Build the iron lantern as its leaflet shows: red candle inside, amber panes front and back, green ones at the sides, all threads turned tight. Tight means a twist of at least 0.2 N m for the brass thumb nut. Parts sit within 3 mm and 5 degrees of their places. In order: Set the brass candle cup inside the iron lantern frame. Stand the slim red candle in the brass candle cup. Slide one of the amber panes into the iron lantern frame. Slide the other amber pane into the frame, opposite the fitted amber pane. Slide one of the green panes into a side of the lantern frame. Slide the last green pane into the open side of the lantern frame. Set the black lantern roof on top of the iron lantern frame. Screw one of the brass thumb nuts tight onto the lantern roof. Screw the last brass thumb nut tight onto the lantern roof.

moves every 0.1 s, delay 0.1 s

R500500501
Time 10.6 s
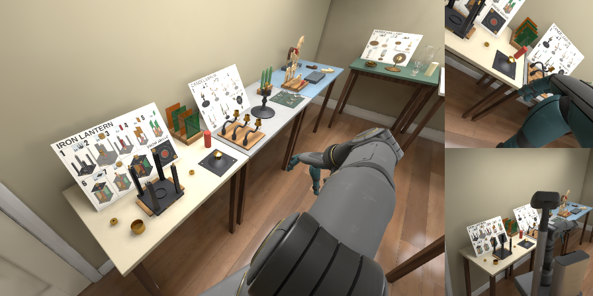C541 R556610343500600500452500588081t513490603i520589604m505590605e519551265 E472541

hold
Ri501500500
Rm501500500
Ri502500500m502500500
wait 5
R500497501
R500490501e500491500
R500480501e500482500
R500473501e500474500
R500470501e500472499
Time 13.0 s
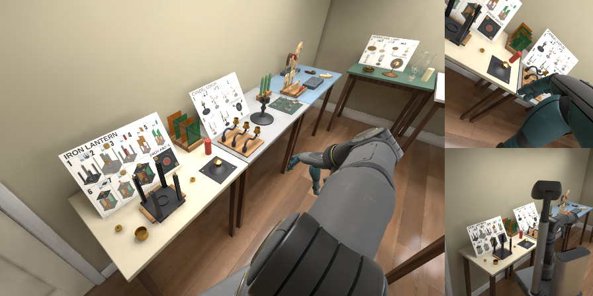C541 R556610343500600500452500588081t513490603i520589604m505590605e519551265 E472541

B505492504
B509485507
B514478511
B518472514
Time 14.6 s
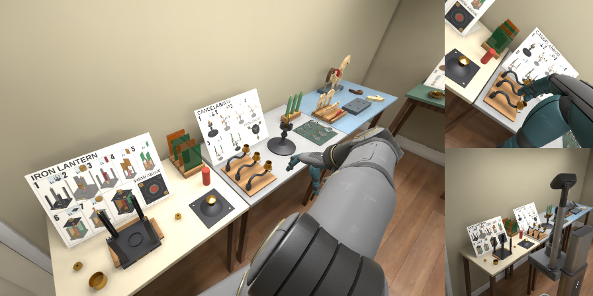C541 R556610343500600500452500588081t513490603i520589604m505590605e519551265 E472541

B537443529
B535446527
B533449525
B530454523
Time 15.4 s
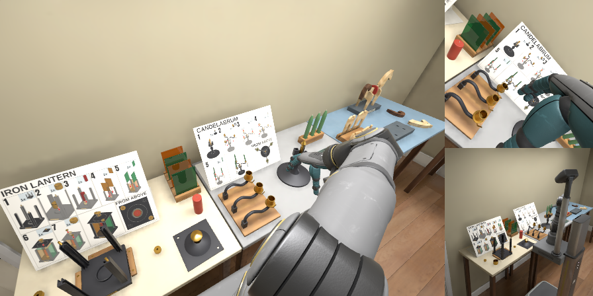C541 R556610343500600500452500588081t513490603i520589604m505590605e519551264 E472541

B511483509
B507489505
hold
hold
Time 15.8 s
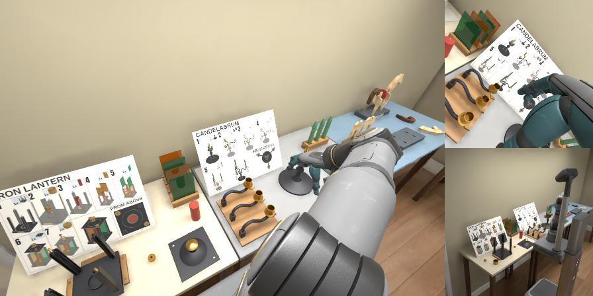C541 R556610343500600500452500588081t513490603i520589604m505590605e519551265 E472541

hold
hold
hold
E503501
E520507
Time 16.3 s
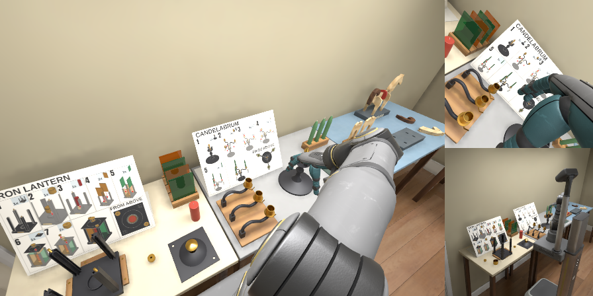C541 R556610343500600500452500588081t513490603i520589604m505590605e519551265 E472541

E550517
E585529
E612539
E624543
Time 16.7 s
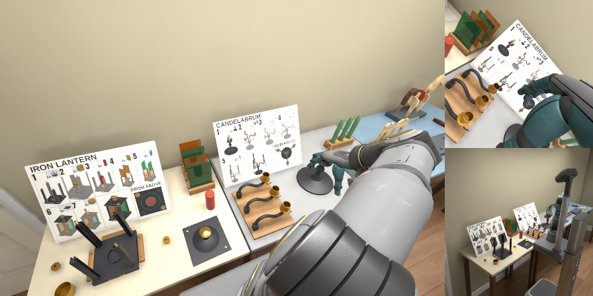C544 R574608333500600500467500594081t513490603i520589604m505590605e525550262 E481544

E619541
E597534
E563522
hold
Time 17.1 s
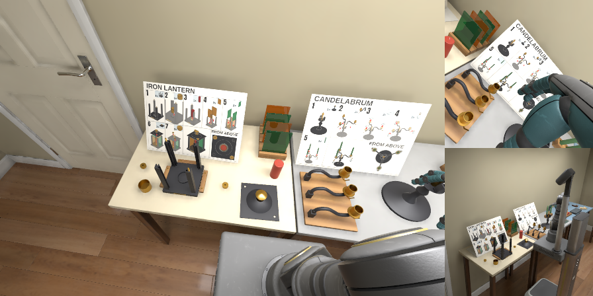C553 R612605292500600500512500599081t513490603i520589604m505590605e537546250 E507553

hold
hold
hold
hold
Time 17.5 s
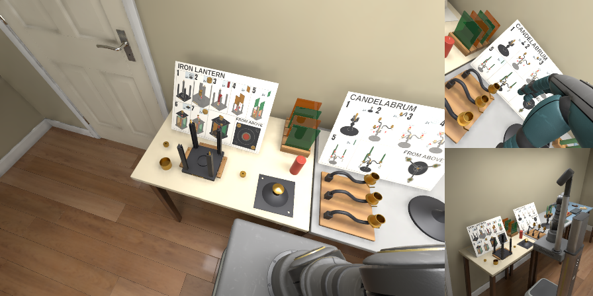C556 R621604274500600500528500596081t513490603i520589604m505590605e539545244 E516556

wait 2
R500501502
R499502506498500502500
R496505513497499504500
R494508521494499506500
R490511528492499508500e509499500
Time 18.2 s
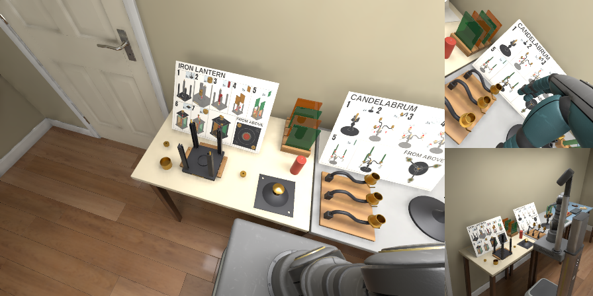C556 R620605276498600498527503596081t513490603i520589604m505590605e540545245 E516556

R486514536490499509500e511499500
R481516543487499510500e513499501
R476518549485499509500e515499505
R471519555483499506500e515499508
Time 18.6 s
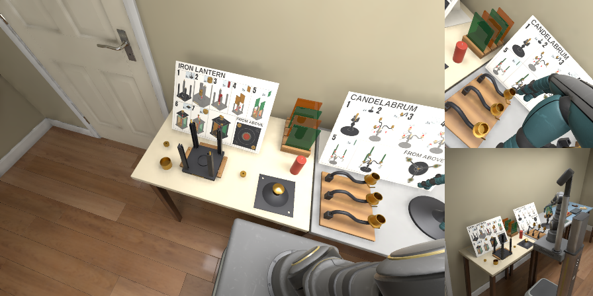C556 R614610288487598486525517595081t513490603i520589604m505590605e543545245 E516556

R465520559482500503500e515499511
R458520563482500500500e513500514
R450520566483500496500e511500518
R442520567486500492500e508501521
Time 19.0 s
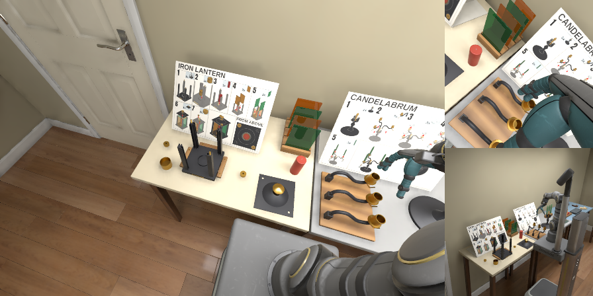C556 R603616306484593466523537590081t513490603i520589604m505590605e548545248 E516556

R434519568490499488500
R424518566494498486500
R414516563499497485500
R404515558505495486500
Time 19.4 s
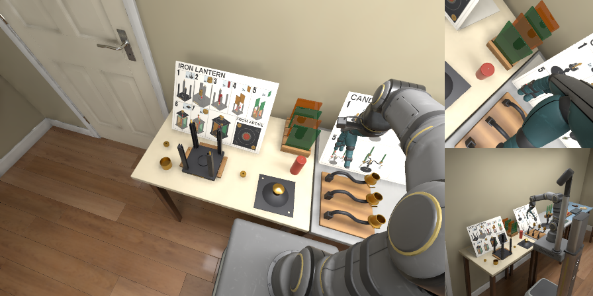C556 R581622327497589454528545585081t513490603i520589604m505590605e550545255 E516556

R396514551510494487500e485503521
R389513542514493490500e480504519
R384511531516491493500e476504516
R380510520518490497500e474504512
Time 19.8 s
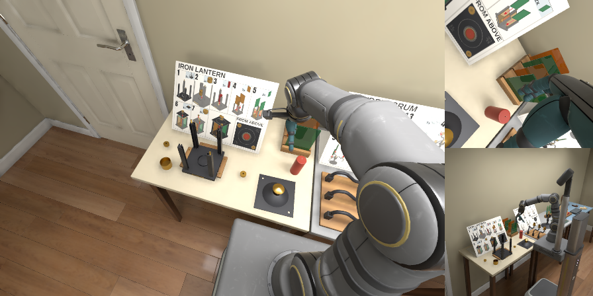C556 R549627344513592463527532591081t513490603i520589604m505590605e546546263 E516556

R382509508518489500500e474504508
R387508497517489504500e475505504
R395506488515489506500e476505501
R406505481513490507500
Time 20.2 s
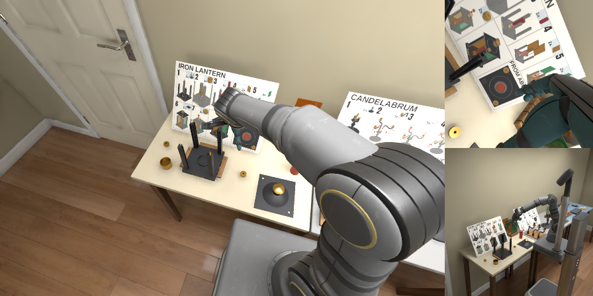C556 R511630347517597484516514598081t513490603i520589604m505590605e538547267 E516556

R420504478511491508500
R434504477509492508500
R450502480506493507500
R466502485504495505500
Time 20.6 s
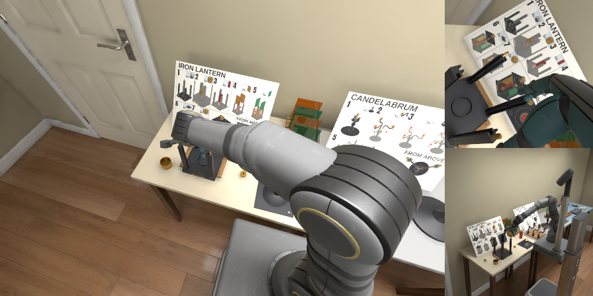C556 R485631341510599497505502600081t513490603i520589604m505590605e532549266 E516556

R481501491
hold
hold
hold
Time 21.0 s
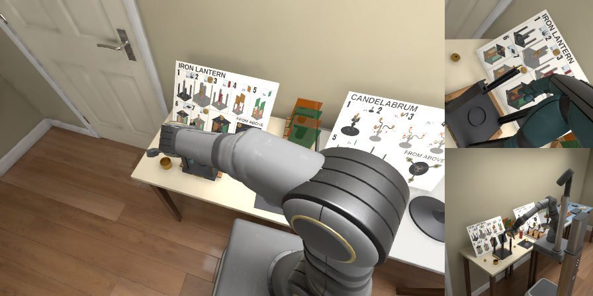C556 R477632338507600500502500600081t513490603i520589604m505590605e530549266 E516556

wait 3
R502499501
hold
R502498501
hold
R502499500
hold
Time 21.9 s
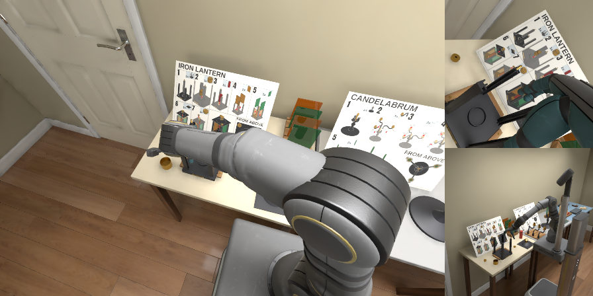C556 R478632338507600500502500600081t513490603i520589604m505590605e530549266 E516556

hold
R492505504500499500500t500505501i500492501m500494500
R482512509t500511501m500489500
R467522516500498500500t500508501i500494500m500488500
R457530520500498500500t500505500i500495500m500495500
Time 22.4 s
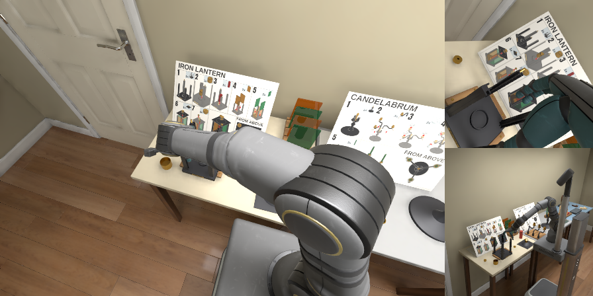C556 R474634340507600500501500600072t513497605i520581605m505582605e528550267 E516556

R451537522500498500500t500501500i500499500
R450541523500498500500t500510501i500495501m500496500
R451545522500497500500t500502500i500498500m500498500
R454548521t500506500i500497500m500497500
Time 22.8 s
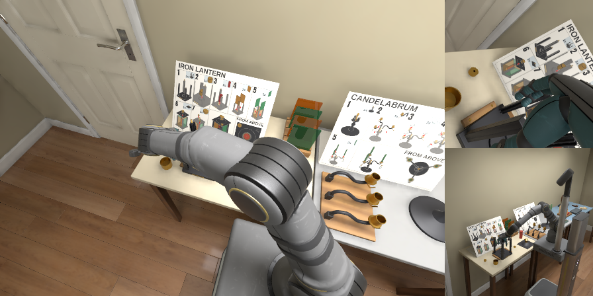C556 R458646346508600500499501600061t513503605i520577606m505577605e515560277 E516556

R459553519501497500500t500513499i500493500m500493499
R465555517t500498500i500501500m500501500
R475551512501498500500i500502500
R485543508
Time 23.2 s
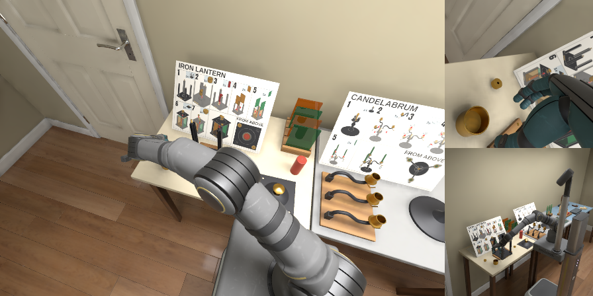C556 R445663352509600500496501600054t513508605i520574606m505574605e503577285 E516556

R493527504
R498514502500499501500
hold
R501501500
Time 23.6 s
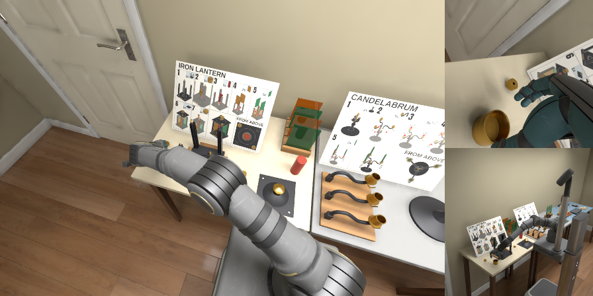C556 R442672354509600500495500600062t513502605i520576606m505577605e499587287 E516556

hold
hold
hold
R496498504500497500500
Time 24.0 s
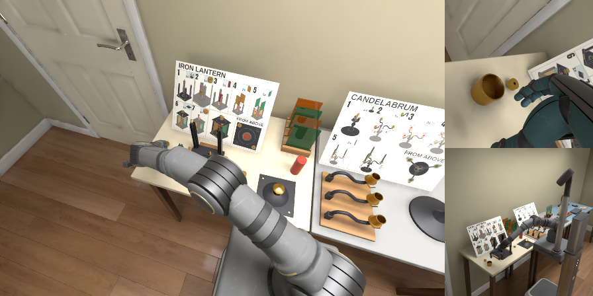C556 R442672354508600500495500600062t513502605i520576606m505577605e499587287 E516556

R490497509500495500500
R482496516500491500500
R476495521501488500500
R477495520501488500500
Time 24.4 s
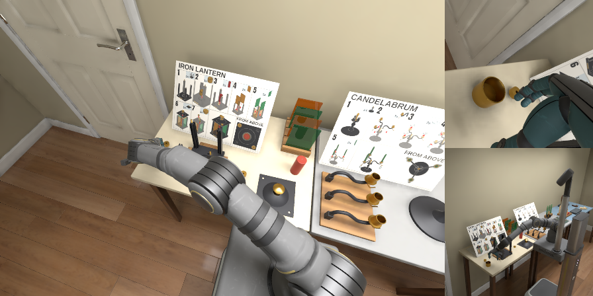C556 R438671357509600501489500599062t513502605i520576606m505577605e498590289 E516556

R481496517501490500500
R489497511
hold
R499499502500499501500
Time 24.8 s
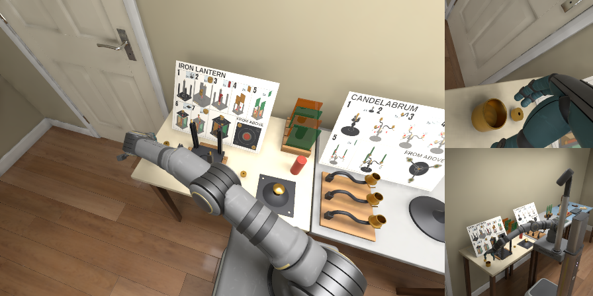C556 R432670362509600502478500598062t513502605i520576606m505577605e498601291 E516556

hold
hold
hold
hold
R500501500500496500500
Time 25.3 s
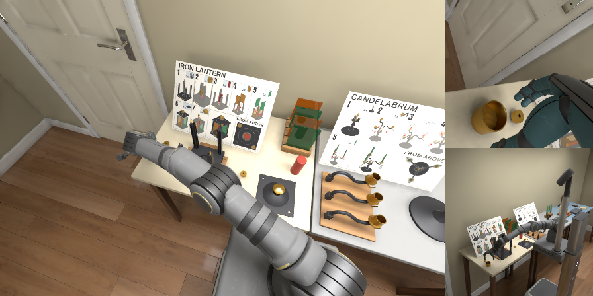C556 R432670362508600502478500598062t513502605i520576606m505577605e498602291 E516556

R499504501500492500500
R498506503500486500500
R497507504500482500500
R497507504500479500500
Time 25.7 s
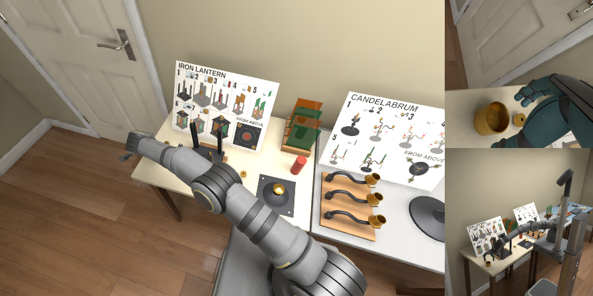C556 R431672363508600503468500595062t513502605i520576606m505577605e498601292 E516556

R497508504500479500500
R497511503500483500500
R498514502500489500500i500498500m500497500
R499517501500494501500t500503500i500496500m500495500
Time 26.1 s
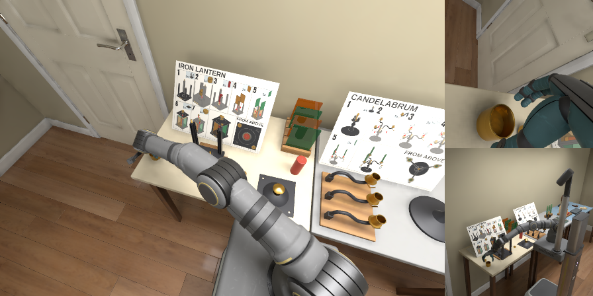C556 R430675364508600505449500586062t513502605i520576606m505577605e501602295 E516556

R500518500m500495500
R501514500i500496500
Rt500503500m500498500
R501502500500500500500
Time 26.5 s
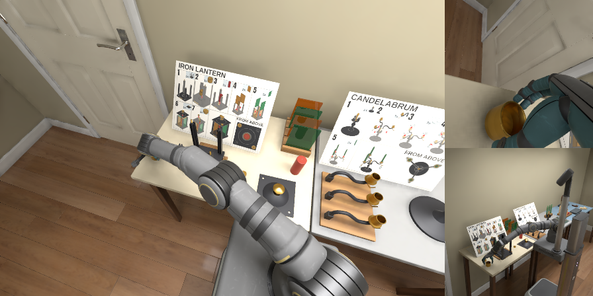C556 R429680364507600505446500584054t513505605i520571606m505572605e501606296 E516556

Rt500505500i500497500m500497500
Rt500508500i500496500m500495500
Rt500503500i500496500m500495500
Rt500503500i500496500m500496500
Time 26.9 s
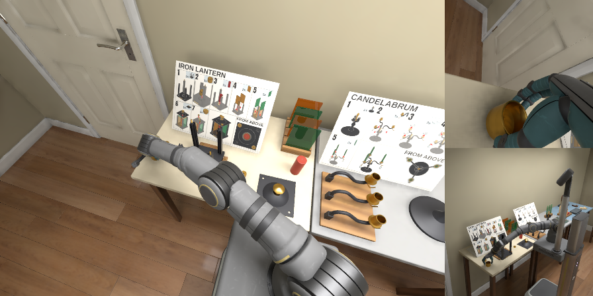C556 R429681364507600505446500584045t513511605i520568606m505568605e501607296 E516556

Rt500500499i500499500m500499500
Rt500513498i500494499m500494498
Rt501525494i499488498m500488497
Rt502529492i499486497m500486496
Rt502523495i499488498m500489497
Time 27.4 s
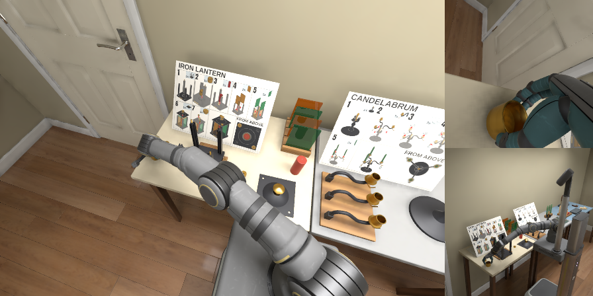C556 R429681364507600505446500584039t513514604i520565605m505565605e501607296 E516556

Rt502519496i499489498
Rt501514498i499492499m500492499
Rt501510498i499494499m500494499
Rt501508499i499495499m500495499
Rt501506499i499496499m500496499
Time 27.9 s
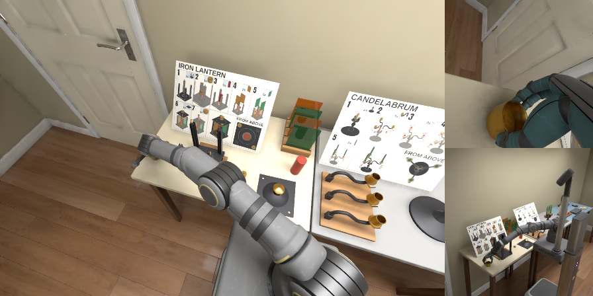C556 R429681364507600505446500584039t513513604i520565605m505564605e501607296 E516556

Rt500505500i499497500m500497500
hold
Rt500508499i499496500m500496499
R501499499t501509499
Rt501508499
hold
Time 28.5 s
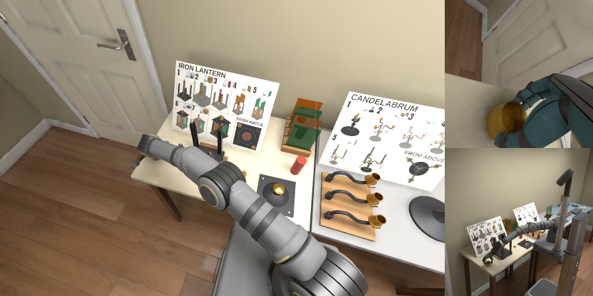C556 R429681364507600505446500584040t513512605i520565605m505564605e501607296 E516556

hold
R501491500500501500500t500507499
R502480500500504500500
R506462500500510500500
R512447498500515500500
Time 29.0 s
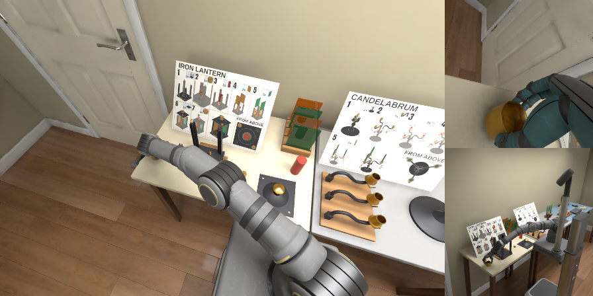C556 R429679364507600505447500585040t513512604i520565605m505564605e501605295 E516556

R521437497500520500500t500509499
R530434496500522500500
R540437495500524500500
R547441494500524500500
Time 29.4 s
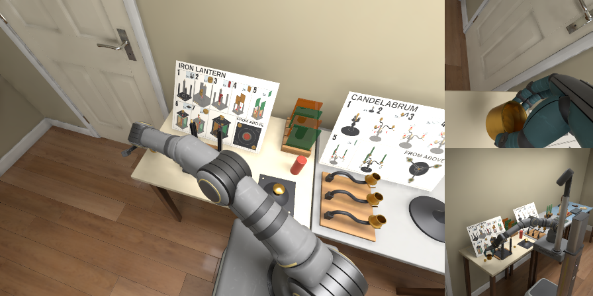C556 R433664363508600504461500592040t513512604i520565606m505564605e503590293 E516556

R553447493500524500500
R558451492499524500500
R562457492499524500500
R565462492499524499500
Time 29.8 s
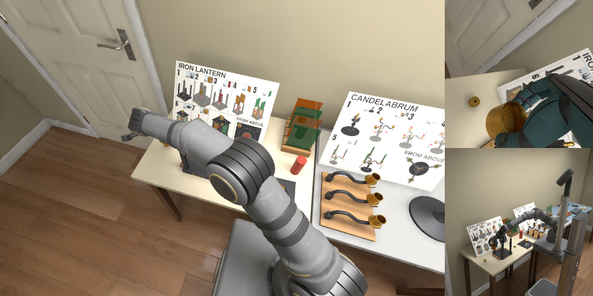C556 R448645362508600502486499599040t513512604i520565606m505564605e509572287 E516556

R568469492500524499500
R568476491500523499500
R558488492500520500500
R543499494499515500500
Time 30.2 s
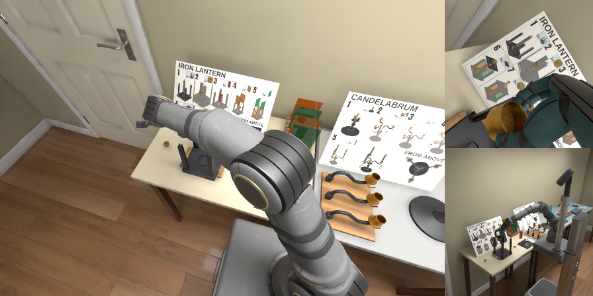C556 R471633358508600499516500599040t513512604i520565606m505564605e518560280 E516556

R525503497499509499500
hold
hold
R503500500500501500500
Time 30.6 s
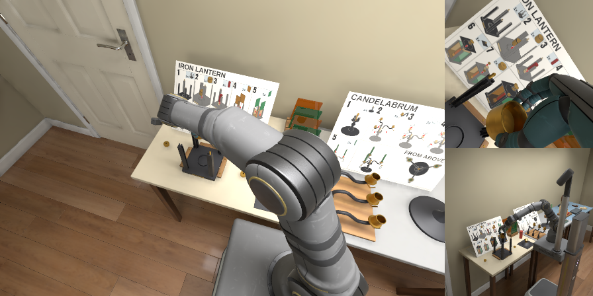C556 R481632357508600497529500596040t513512604i520565606m505564605e522557277 E516556

hold
hold
hold
R500506500
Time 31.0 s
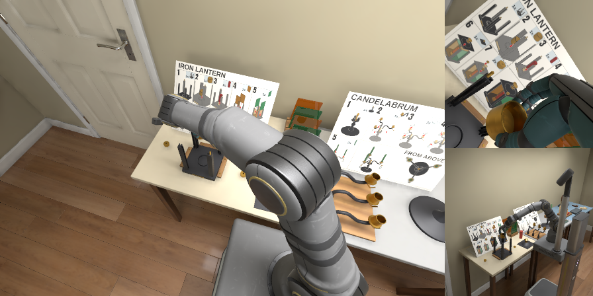C556 R482633357508600497530500595040t513512604i520565606m505564605e522557277 E516556

R500516499
R500530499500499500500
R501541499
R501548500
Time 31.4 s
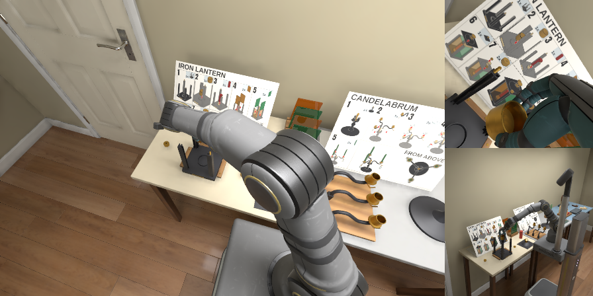C556 R482639357508600497529500596040t513512604i520565606m505564605e520558278 E516556

R501550500
R501543500
R501533500
R502519500t499508499i500496499
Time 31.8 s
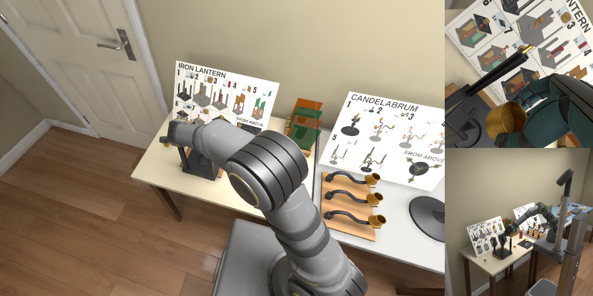C556 R482654357508600497529500596040t513512604i520565606m505564605e516563282 E516556

hold
hold
R501500500
Rt501509499m500495499
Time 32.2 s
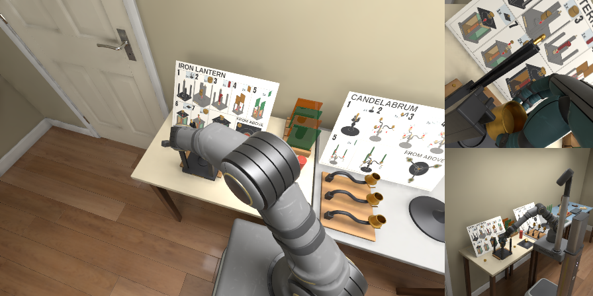C556 R482658357508600497529500596040t512512604i520564605m505564605e514565283 E516556

Ri499496500
hold
R501500500
R501507499
R500517499500501500500e495508507
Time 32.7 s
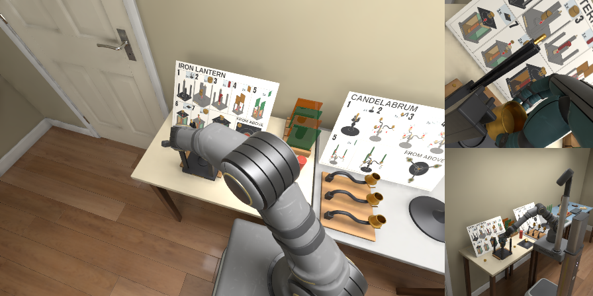C556 R482658357508600497529500596040t513512604i520564606m505564605e514565283 E516556

R500530499
R500538500t501508499m500496499
R501538500
R501532500
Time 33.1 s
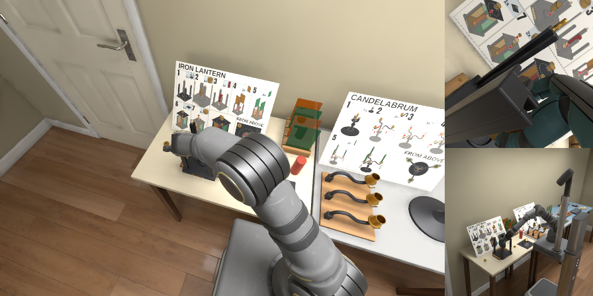C556 R482667356508600497530500595040t513512604i520564606m505564605e511569286 E516556

R501524500
R501517500
R501510500
R501504500
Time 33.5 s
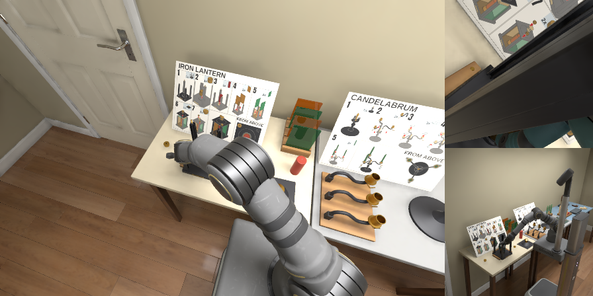C556 R482675356508600497530500595040t513512604i520564606m505564605e508574288 E516556

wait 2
Rt500504500i500498500m500498500
Rt500501500i500500501m500500501
Rt500499500i500501500m500501500
Rt500498500i500502500m500502500
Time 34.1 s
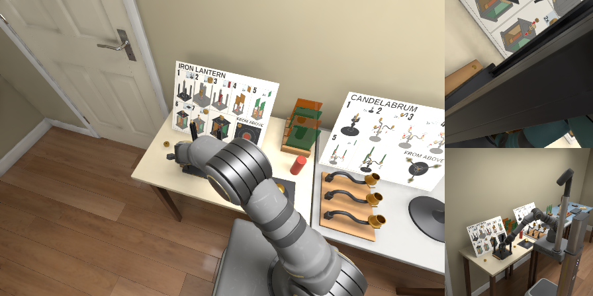C556 R482677357508600497530500595041t513512605i520565606m505565606e507575288 E516556

Rt500498500i500502499m500502499
Rt500497500i500503500m500503500
Rt500497500i500504500m500504500
Rt500498500
hold
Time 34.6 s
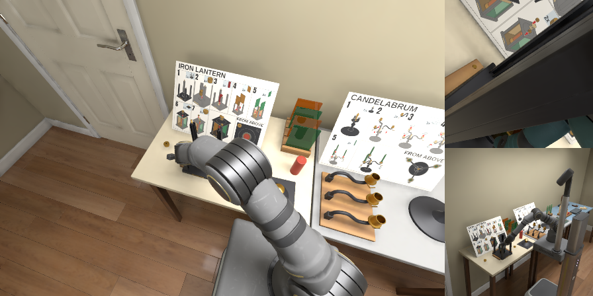C556 R482677357508600497530500595048t513508605i520569606m505568605e507575288 E516556

Rm500501500
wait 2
R501488500t500497500i500504500m500504500
R501474500500499500500t500499500i500502500m500503500
R501454500500495501500t500499500
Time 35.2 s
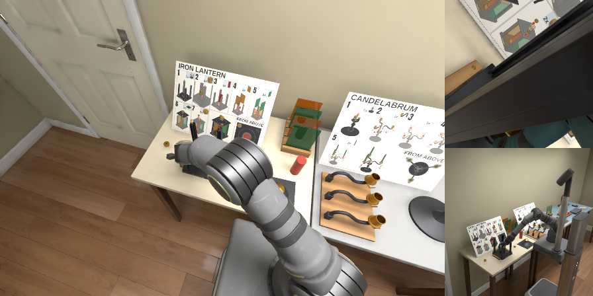C556 R482676357508600497530500595053t513506605i520572606m505572605e508575288 E516556

R502440500500491501500
R503431500500488502500
R507429499500486502500
R520434498500485502500
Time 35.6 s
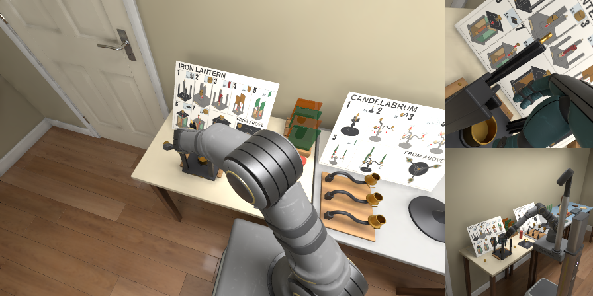C556 R482657357507600498520500598054t513506605i520572606m505573605e515564283 E516556

R535442496500484502500
R552457494500484502500
R563471493500484502500
R570484492500484501500
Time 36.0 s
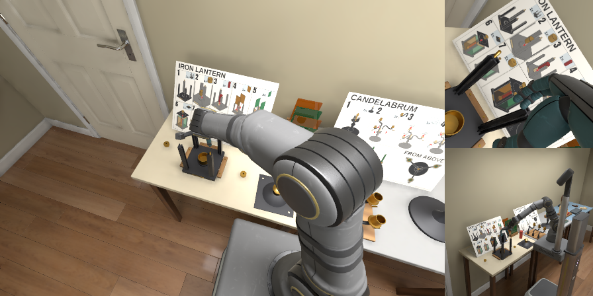C556 R490640356505600500505500600054t513506605i520572606m505573605e529553275 E516556

R572493492500484501500
R568500493500485501500
R564504494500487502500
R559507494500487501500
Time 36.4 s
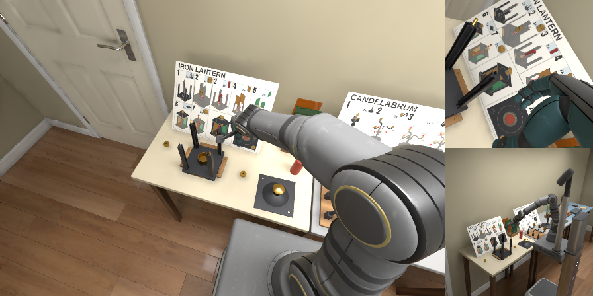C556 R513637353503600500487500599054t513506605i520572606m505573605e541547266 E516556

R557508495500488501500
R557509495500488501500
R560512495500488501500e526502503
R565515495500487502500e531505507
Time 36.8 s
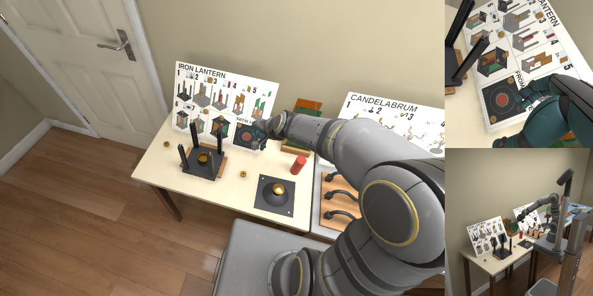C556 R531639351501600500474501596054t513506605i520572606m505573605e548546264 E516556

R569518494501489502500e536507509
R571521494
R570524493
R569528493
